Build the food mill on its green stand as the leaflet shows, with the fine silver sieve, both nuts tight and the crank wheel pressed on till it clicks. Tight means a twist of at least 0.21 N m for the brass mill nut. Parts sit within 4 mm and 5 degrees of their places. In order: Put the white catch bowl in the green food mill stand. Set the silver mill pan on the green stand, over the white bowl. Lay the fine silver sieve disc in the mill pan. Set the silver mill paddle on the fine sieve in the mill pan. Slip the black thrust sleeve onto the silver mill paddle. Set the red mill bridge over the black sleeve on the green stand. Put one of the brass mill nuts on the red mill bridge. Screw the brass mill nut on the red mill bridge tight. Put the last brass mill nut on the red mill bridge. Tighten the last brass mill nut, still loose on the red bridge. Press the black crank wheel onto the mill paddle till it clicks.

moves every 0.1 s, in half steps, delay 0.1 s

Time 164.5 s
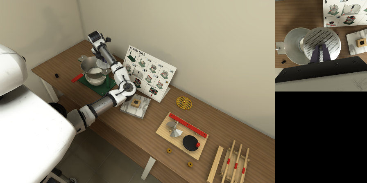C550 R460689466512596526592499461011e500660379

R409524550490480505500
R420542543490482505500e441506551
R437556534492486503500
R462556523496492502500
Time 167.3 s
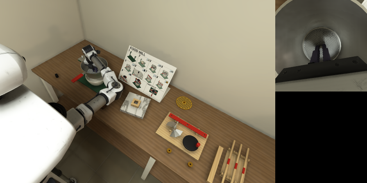C550 R442726476505598520597500474011e487676389

hold
hold
R500502500500500500525
hold
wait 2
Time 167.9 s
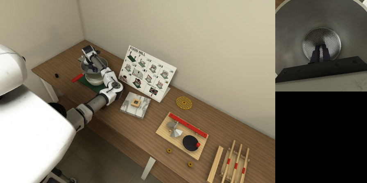C550 R442727476506598520597500474011e487677389

hold
hold
hold
hold
R500476500
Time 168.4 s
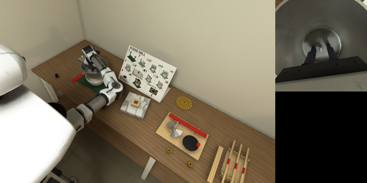C550 R442727476506598520597500474036e487677389

R500450500
R500424500
R500414498
R509412485500504500500e512450499
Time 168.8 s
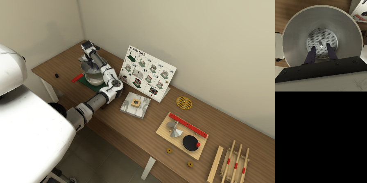C550 R442713476506598521597500474036e487671390

R523418468500508498500e525458486
R539434441500514496500e545472466
R549450422500516496500e556480453
R558460413498520496500e566460440
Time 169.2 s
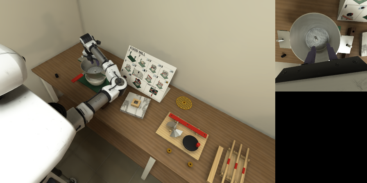C550 R447700468509597521595498468036e492665387

R560460411499520494500
R562464409499520494500e563436423
R564470411501520494500e560428415
R572476414501522494500e554430409
